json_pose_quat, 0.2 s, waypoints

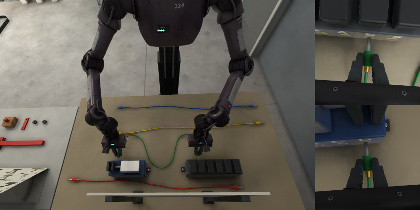R 574 -291 50, 37 0 -93, 1 -100 0, 15. L 574 128 50, 37 0 -93, 0 -100 0, 14. Base. Camera 789 -28 922, -50 -5 -86, 0 100 -6
{"right": {"position": [0.574, -0.291, 0.050], "rotation": [0.000, 0.982, 0.007, 0.187], "gripper": 0.015}, "left": {"position": [0.574, 0.128, 0.050], "rotation": [0.000, -0.982, -0.001, -0.187], "gripper": 0.014}, "base": [0.000, 0.000, 0.000]}

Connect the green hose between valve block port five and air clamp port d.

{"right": {"position": [0.582, -0.292, 0.050], "rotation": [-0.001, 0.982, 0.008, 0.187], "gripper": 0.000}, "left": {"position": [0.580, 0.129, 0.051], "rotation": [0.000, -0.982, 0.000, -0.188], "gripper": 0.000}}
